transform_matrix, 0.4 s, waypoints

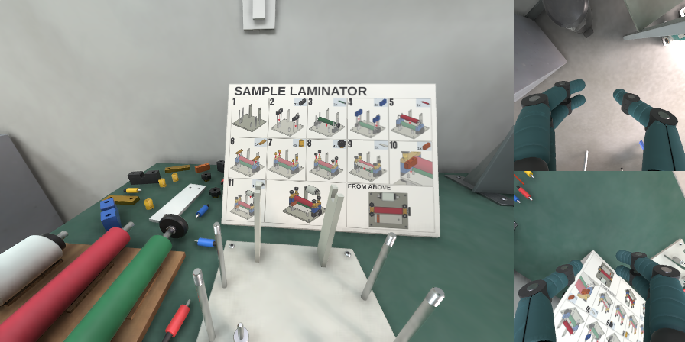R 384 -381 232, 2 1 -100, -71 70 0, 45, tips 0 -32 146, 12 30 146, -12 30 146. L 303 662 105, 0 1 -100, -67 -74 -1, 37, tips 0 27 145, 12 -27 146, -12 -27 146. Base. Head 0 26. Camera 200 0 267, 90 0 -44, 0 -100 0
right matrix: -0.704 -0.710 0.016 0.384 -0.710 0.704 0.013 -0.381 -0.020 -0.002 -1.000 0.232; gripper: 0.045; thumb: 0.000 -0.032 0.146; index: 0.012 0.030 0.146; middle: -0.012 0.030 0.146
left matrix: 0.741 -0.672 -0.004 0.303 -0.672 -0.741 0.011 0.662 -0.011 -0.006 -1.000 0.105; gripper: 0.037; thumb: 0.000 0.027 0.145; index: 0.012 -0.027 0.146; middle: -0.012 -0.027 0.146
base: 0.000 0.000 0.000
head: 0.000 0.451

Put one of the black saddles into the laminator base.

right matrix: -0.704 -0.710 0.015 0.384 -0.710 0.704 0.013 -0.380 -0.020 -0.002 -1.000 0.233; thumb: 0.000 -0.032 0.145; index: 0.012 0.030 0.147; middle: -0.012 0.030 0.147
left matrix: 0.743 -0.669 -0.004 0.304 -0.669 -0.743 0.005 0.662 -0.006 -0.001 -1.000 0.105; thumb: 0.000 0.028 0.145
base: 0.003 0.009 -0.193
head: -0.002 0.451
